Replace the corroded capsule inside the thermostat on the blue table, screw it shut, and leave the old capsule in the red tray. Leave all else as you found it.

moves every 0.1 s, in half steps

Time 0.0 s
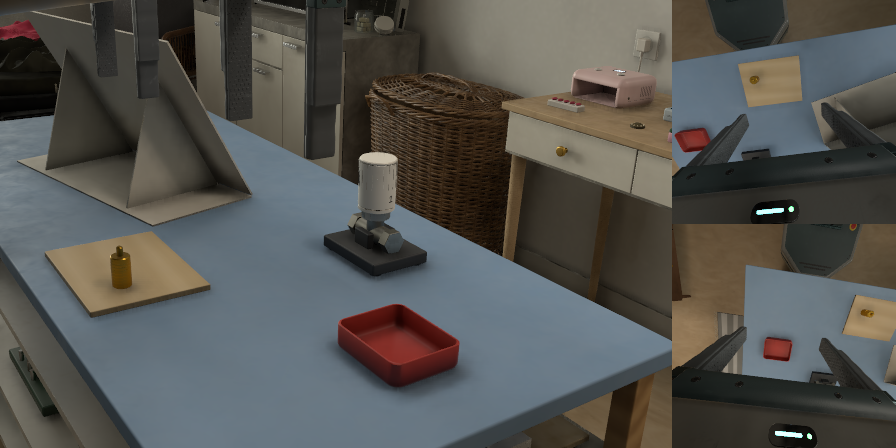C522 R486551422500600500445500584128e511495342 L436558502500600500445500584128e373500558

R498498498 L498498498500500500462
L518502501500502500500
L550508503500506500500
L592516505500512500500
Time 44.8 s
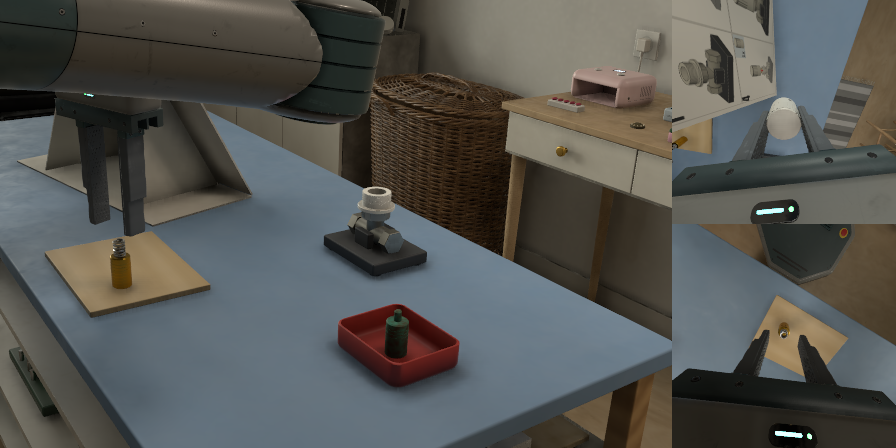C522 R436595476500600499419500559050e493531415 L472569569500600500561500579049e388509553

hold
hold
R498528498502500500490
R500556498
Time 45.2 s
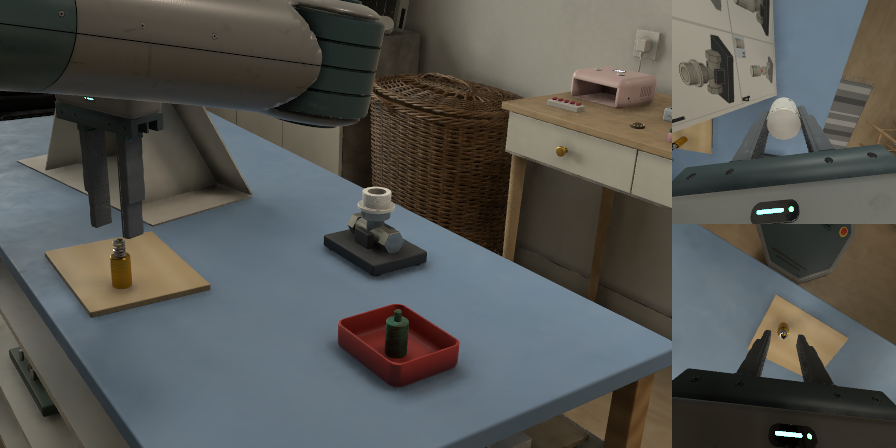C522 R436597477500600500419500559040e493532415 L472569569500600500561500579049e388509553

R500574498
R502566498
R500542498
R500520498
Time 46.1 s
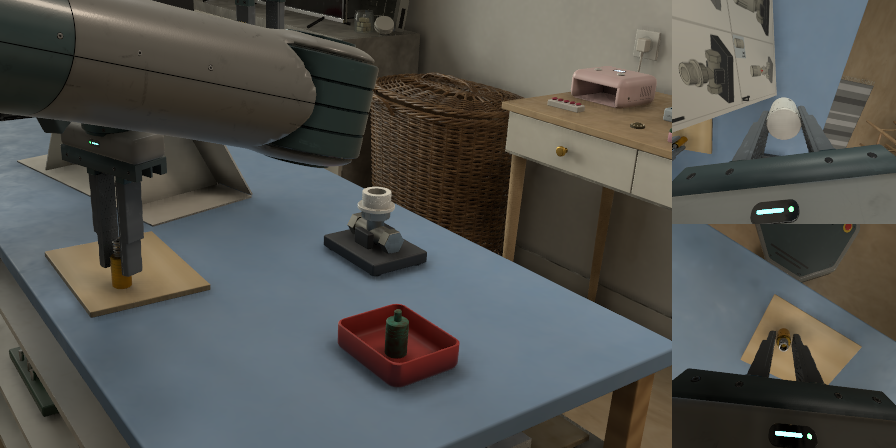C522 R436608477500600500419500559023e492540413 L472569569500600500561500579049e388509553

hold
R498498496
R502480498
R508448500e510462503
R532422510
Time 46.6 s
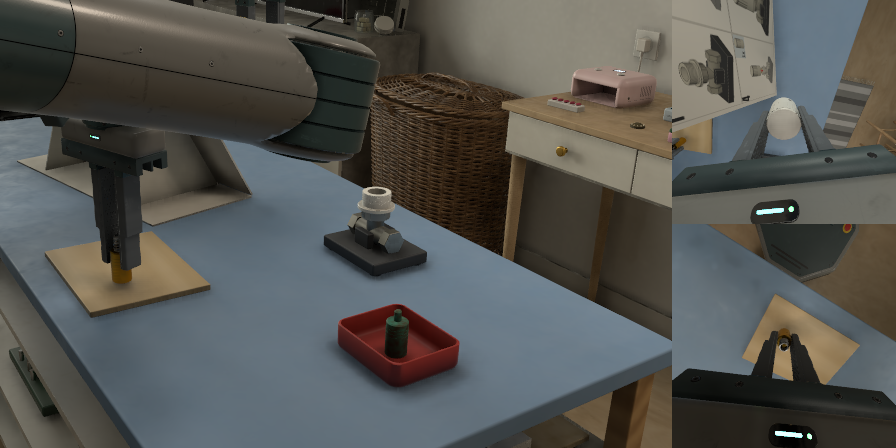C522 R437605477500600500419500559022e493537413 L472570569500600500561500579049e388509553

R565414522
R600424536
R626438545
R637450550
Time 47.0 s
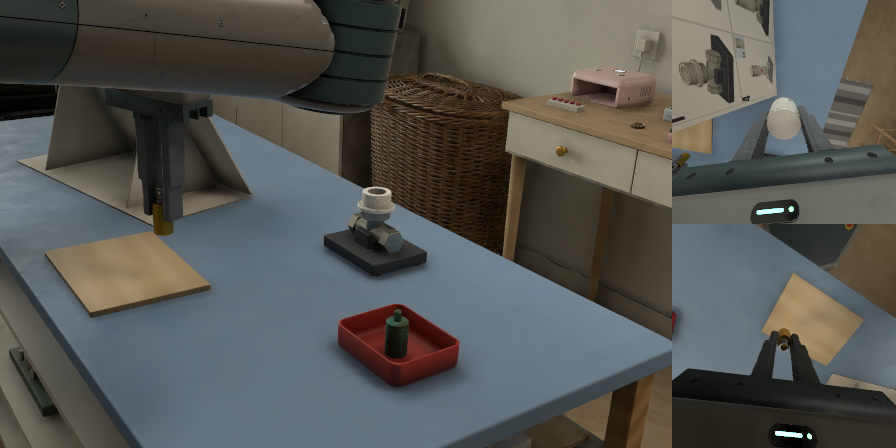C522 R452592483499600500419500559022e497527411 L472569569500600500561500579049e388509553

R643456552
R641458554
R643458554e495462516
R643458554e489462525
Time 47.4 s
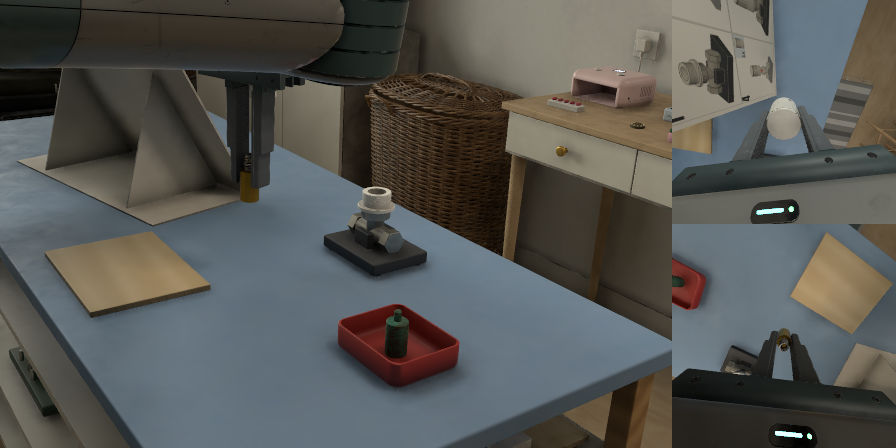C522 R477584493499600499419499559022e498521410 L472569569500600500561500579049e388509553

R643456554e480460537
R635462550e471470548
R624468545e463474558
R608478540e454478564
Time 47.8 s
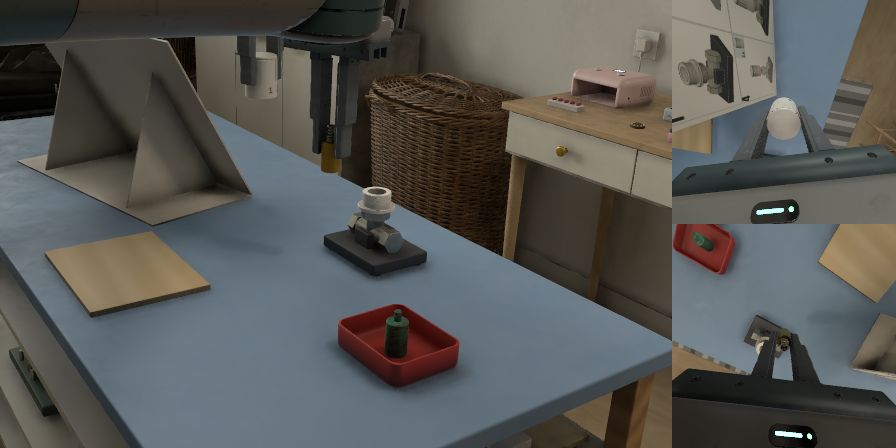C522 R502578502498600499419499559022e494514418 L472570569500600500561500579049e388508553

R582500531
R557522519
R530524508
hold
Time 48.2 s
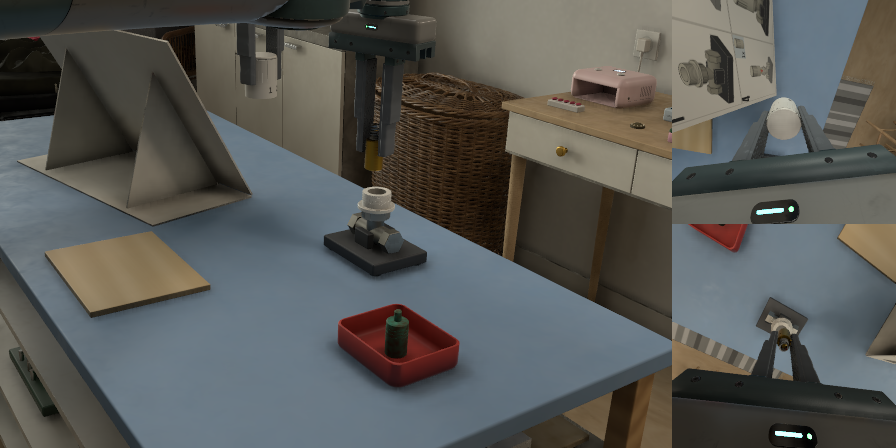C522 R514580507499600500419499559022e488514425 L472570569500600500561500579049e388509553

hold
R498500496
hold
R498502498
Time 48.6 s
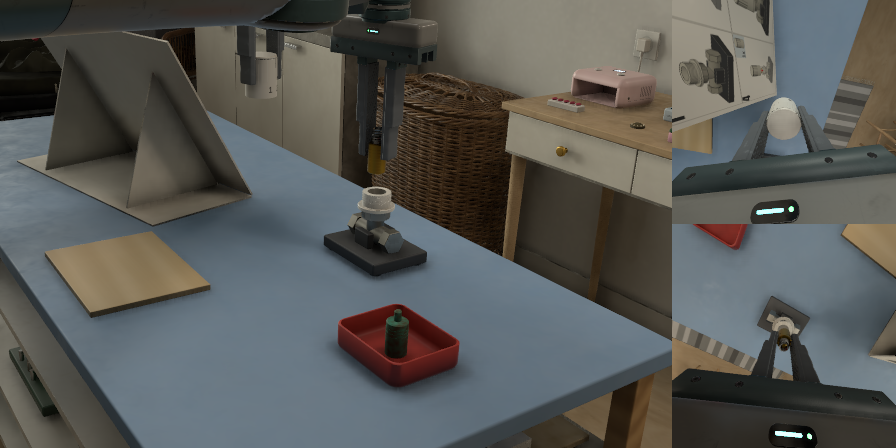C522 R514580507500600500419500559022e488514425 L472569569500600500561500579049e388509553

R498518496
R500536496
R500544496
R500540496
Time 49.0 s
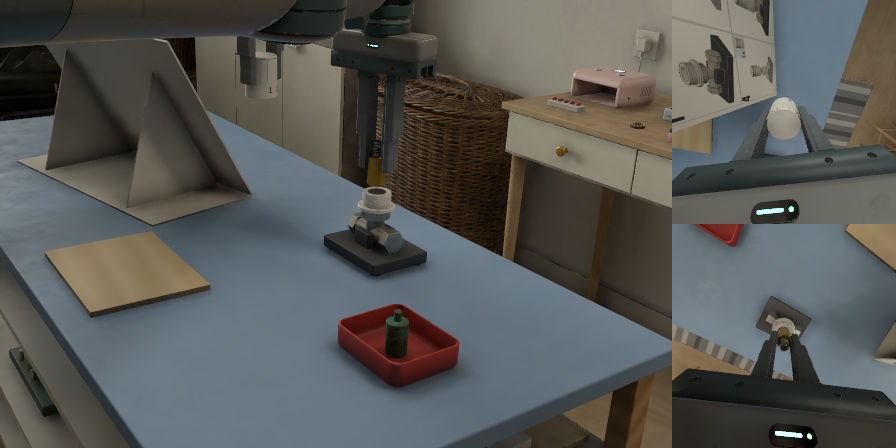C522 R515586507500600500419500559022e487517426 L472569569500600500561500579049e388509553

R500536496
R498532496
R498520496
hold
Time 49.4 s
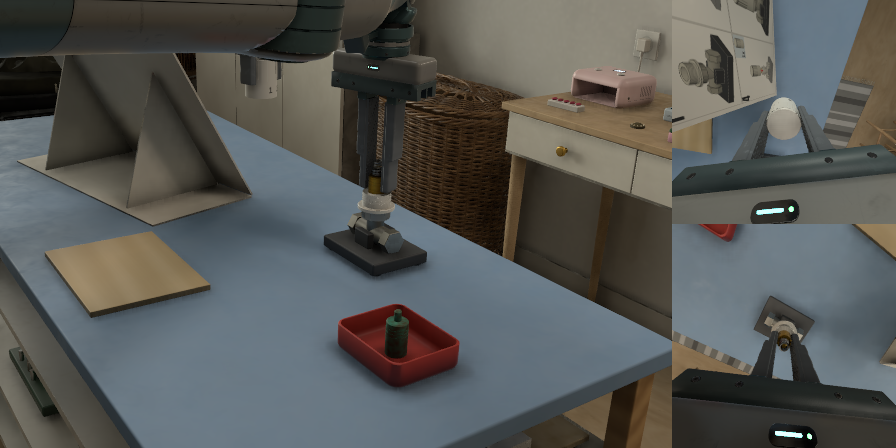C522 R515592507500600500419500559022e487521426 L472570569500600500561500579049e388509553

hold
R498502496500500500520
hold
hold
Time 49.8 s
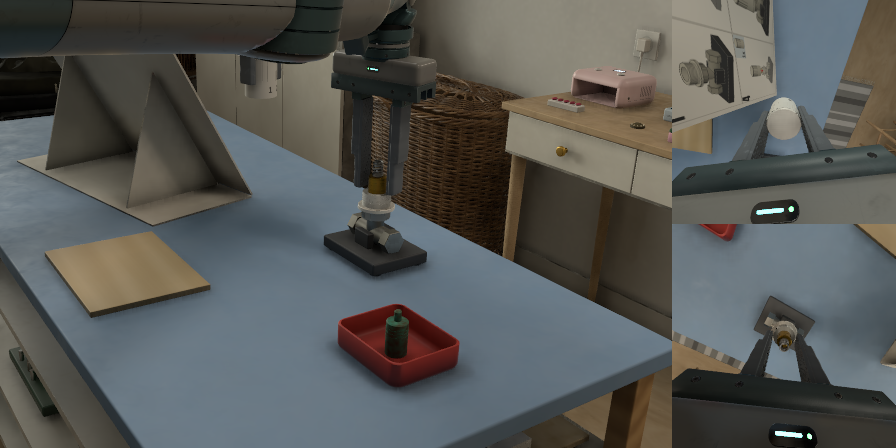C522 R515592507500600500419500559042e486521427 L472569569500600500561500579049e388509553

R496498496
hold
hold
hold
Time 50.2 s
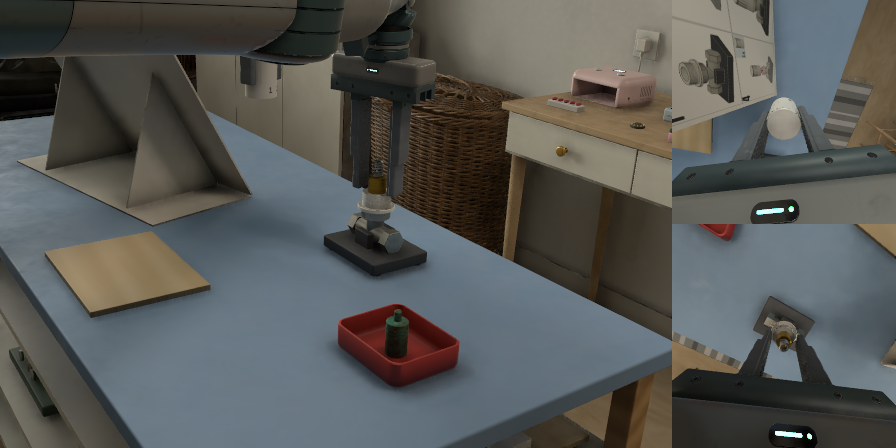C522 R515592507500600500419500559042e487521426 L472569569500600500561500579049e388509553

hold
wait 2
R496498494
hold
R498498492
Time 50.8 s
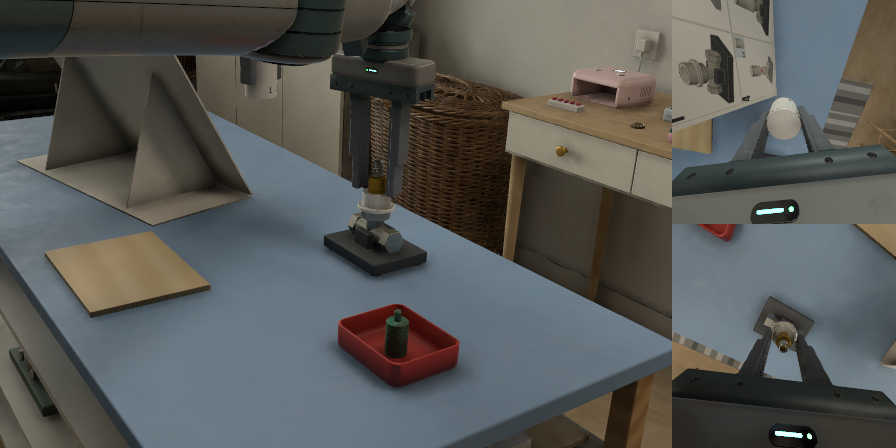C522 R515592507500600500419500559042e487521426 L472569569500600500561500579049e388509553

hold
hold
hold
R498464496 L516496473500508500500
R500430494 L535496444500514500500
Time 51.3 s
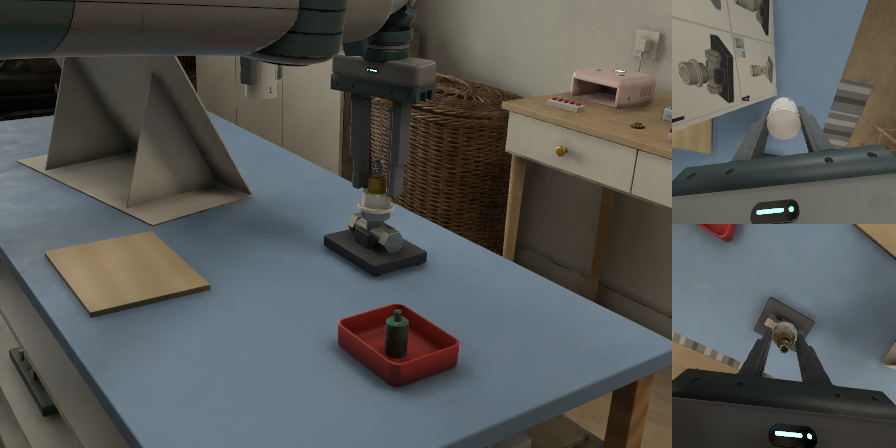C522 R515591507500600500419500559042e487521426 L472569568500600500561500579049e388509553

R515408479e508450492 L559494409500524500500
R534414458 L572494388500528500500
R562434427 L581494376500532500500
R585456403e550478435 L583496374500534500500
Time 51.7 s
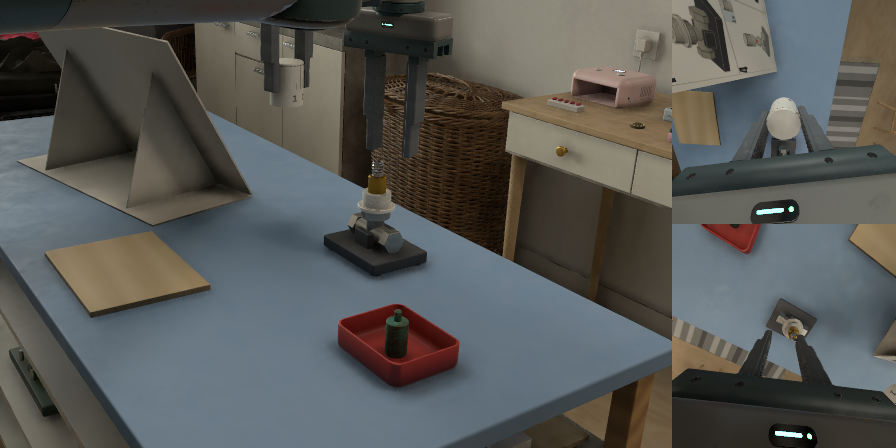C522 R520576502500600500419500559042e492512420 L485569551500600500573500568049e400508546

R602472385e552488421 L583494374500534500500
R609478382e544490422 L583494374500534498500
R607480382e538490432 L583492374500532498500
R607482382e530490436 L581494376500532498500
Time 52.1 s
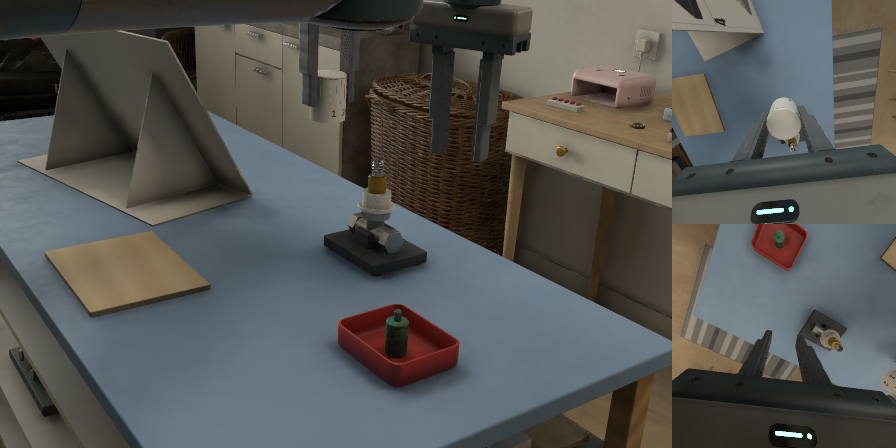C522 R540572482500600500419500559042e502510404 L500569529500600500586500551049e415508534

R602484385500500500500 L579500380500530498500
R592484397 L572508390500526498500
R566488424 L553524419500516500500
R539490452 L529534452
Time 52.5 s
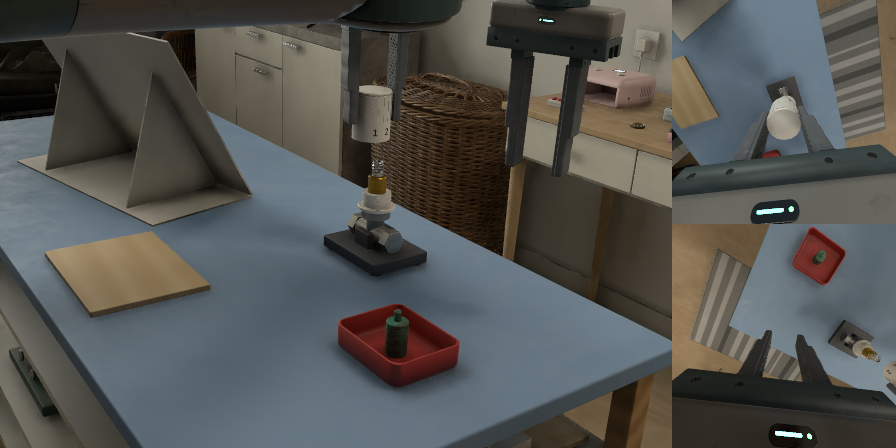C522 R557570463499600501419499559042e506508394 L513570509499600500593501537049e428508518

R515494479 L509530480500502498500
hold
hold
hold
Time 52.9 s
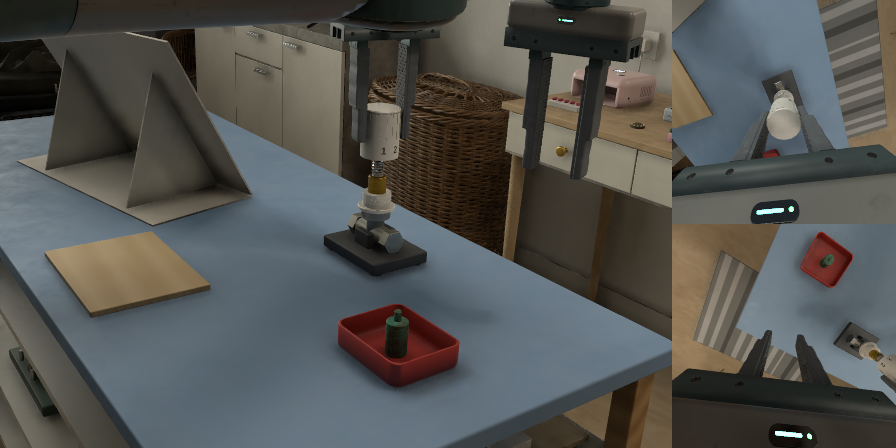C522 R559569461500600500419499559042e506508393 L515574507500600500593500536049e430510516

hold
hold
hold
R494498502
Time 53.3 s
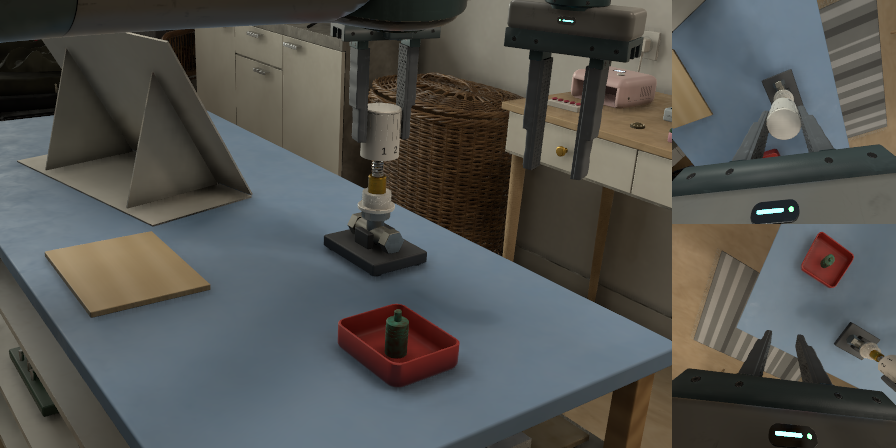C522 R559570461500600500419500559042e506508393 L515574507500600500593500536049e430510516

R494498504 L494498502
hold
hold
hold
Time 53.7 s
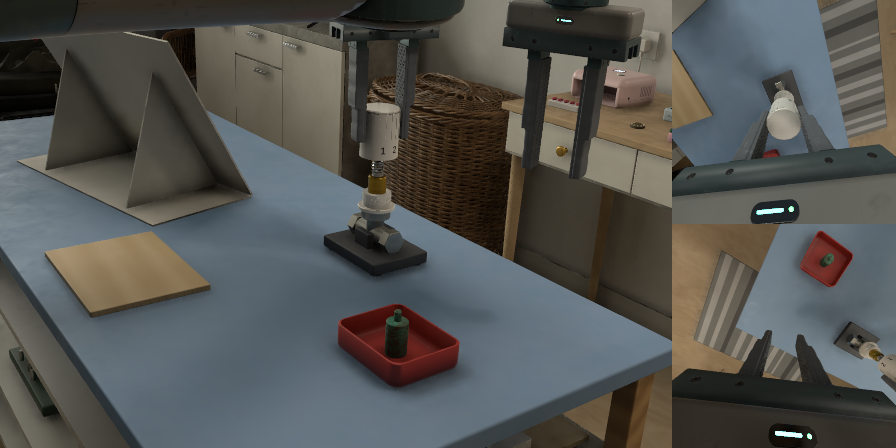C522 R559570461500600500419500559042e506508394 L515574507500600500593500536049e429510516

hold
L496522500
L496548500
L496562502
L498556502500498500500
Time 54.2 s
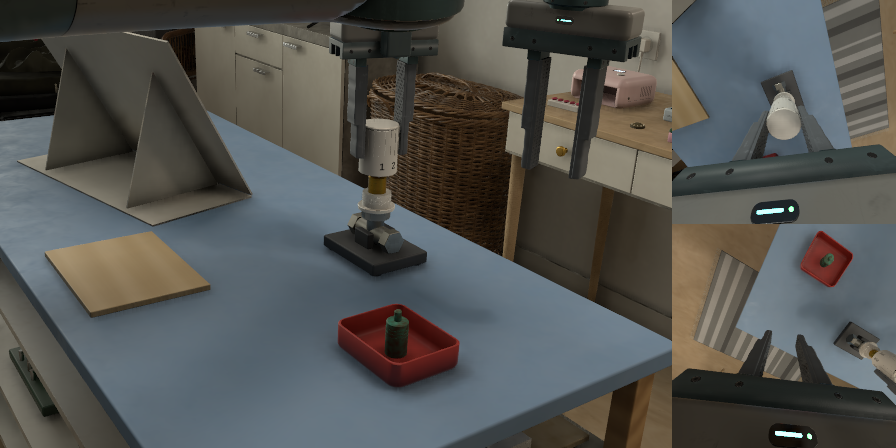C522 R559570461500600500419500559042e506508394 L515581507500600500593500536049e429514516

L498540502500486500500
L500526500500474500500
L496512502500464500500
L492504500500462500500
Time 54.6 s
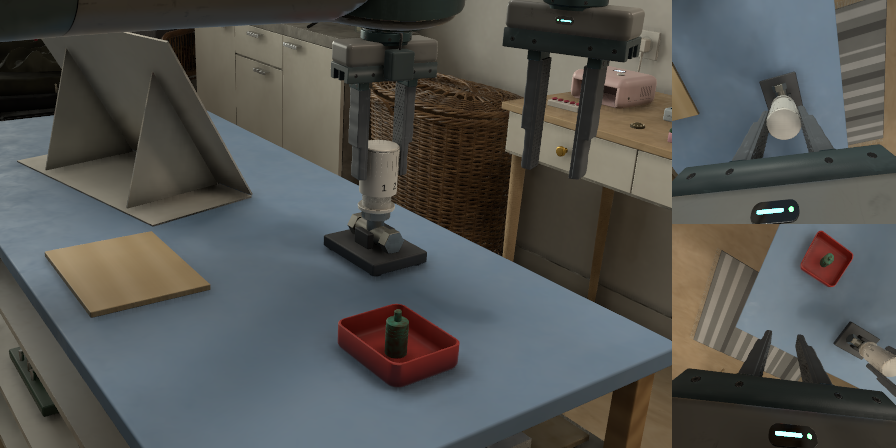C522 R559570461500600500419500559042e506508394 L515587507499600500588501547049e430517515

L492502498502462500500
L494502496502462500500
L496500496500462500500
L498496496500462500500
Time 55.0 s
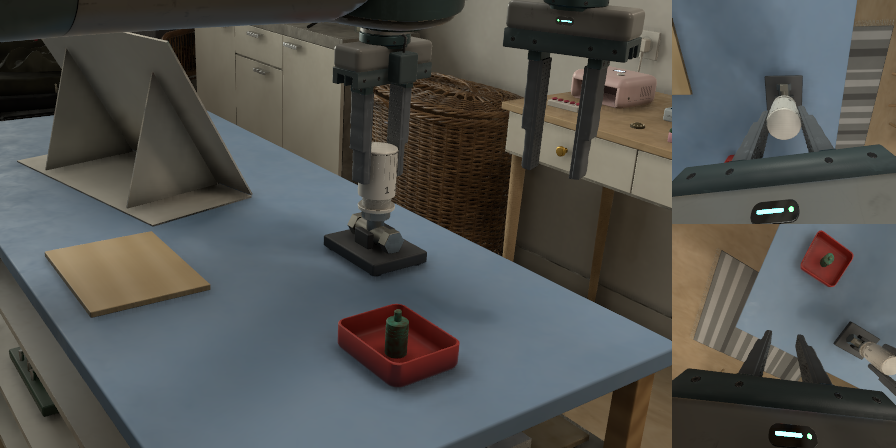C522 R559570461500600500419500559042e506508394 L515588507500600500574500567049e430518516

R494496498 L498498500500462500500
L496500502500464500500
L496500502500474500500
hold
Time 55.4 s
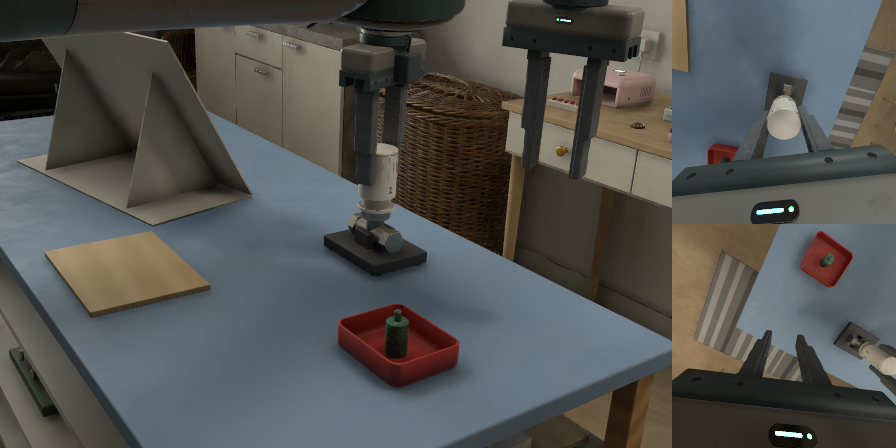C522 R559570461500600500419500559042e506508394 L515588507499600500558500581049e430518516

L496498500
hold
hold
L496506500
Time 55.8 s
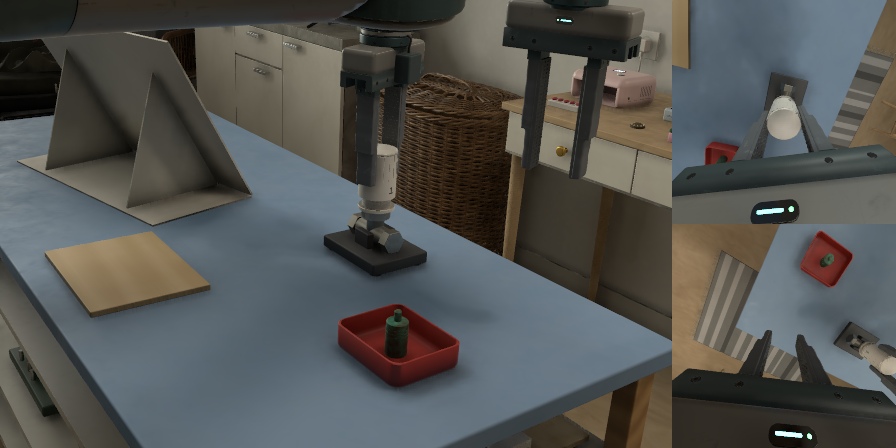C522 R559570461500600500419500559042e506508394 L515588507499600500557500582049e430518515

L496512500500508500500
L496512500500546500500
L496506500500590500500
L496502500500622500500
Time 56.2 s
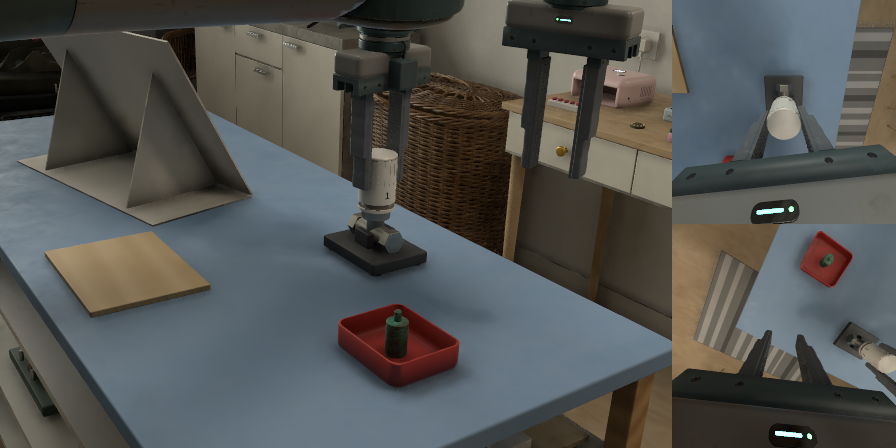C522 R559569461500600500419500559042e506508394 L515590507500600500581500559049e430519516

L496502500500632500500
L496502500500634502500
L496502500500636502500
L496502500500636502500
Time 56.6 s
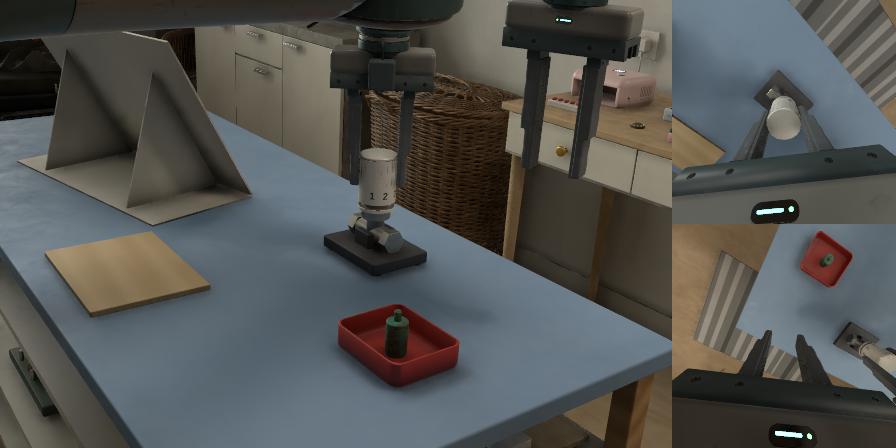C522 R559569461500600500419500559042e506508394 L515590507500600500598500480049e430518516

L496502500500636502500
L496502500500636502500
L496502500500636502500
L498502500500636502500
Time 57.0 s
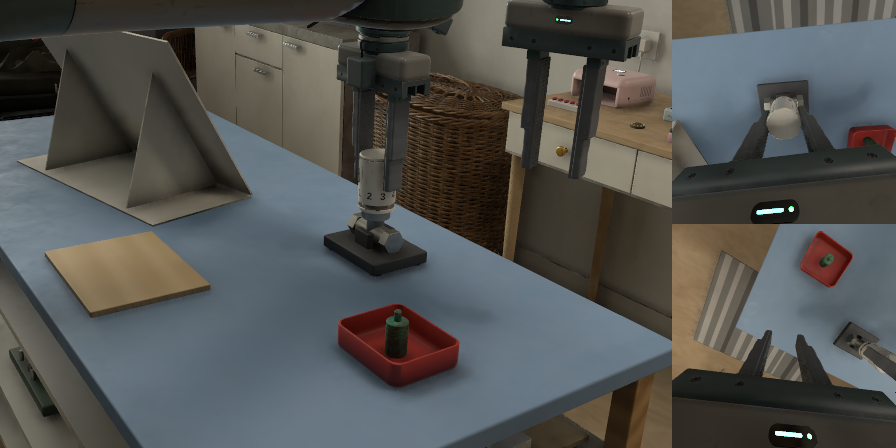C522 R559569461500600500419500559042e506508394 L515590507500600500551500414049e429518516

L498502500500634502500
L498502500500634502500
L498502500500636500500
L498502500500636500500
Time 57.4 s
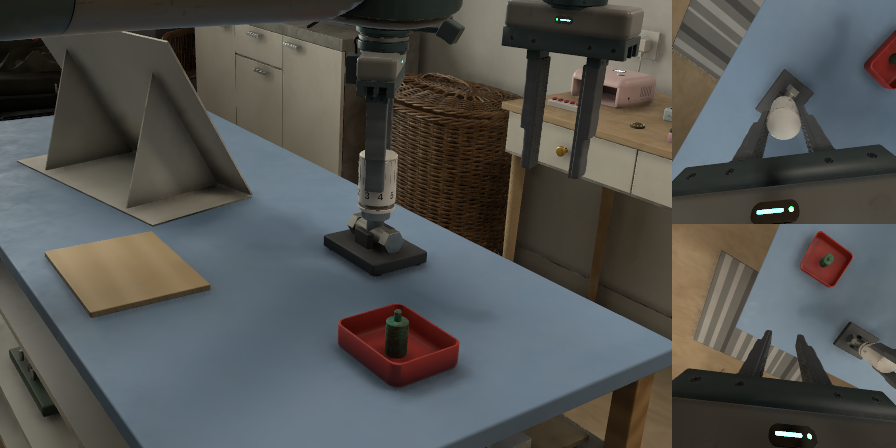C522 R559569461500600500419500559042e506508394 L515590507500600500471500404049e429518516

L498502500500636500500
L498502500500636500500
L498502500500636500500
L498502498500636500500
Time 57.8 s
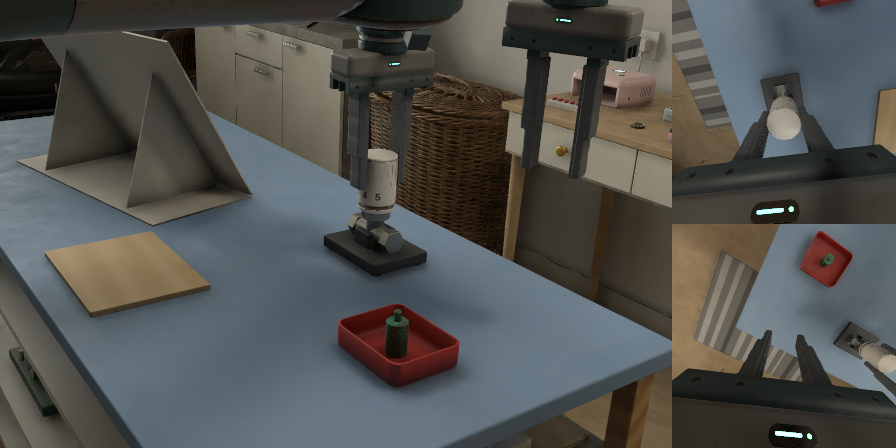C522 R559569461500600500419500559042e506508394 L515590507500600500410500457049e430518516

L498502498500636500500
L498502498500636500500
L498502498500636500500
L496502498500634500500
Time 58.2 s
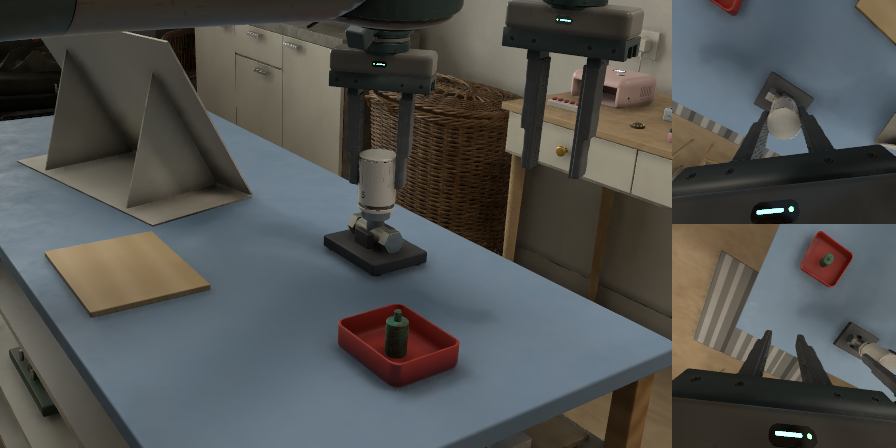C522 R559569461500600500419500559042e506508394 L515590507500600500407500538049e430517516

L496502498500634500500
L496502498500636500500
L496502498500628500500
L496502498500590500500
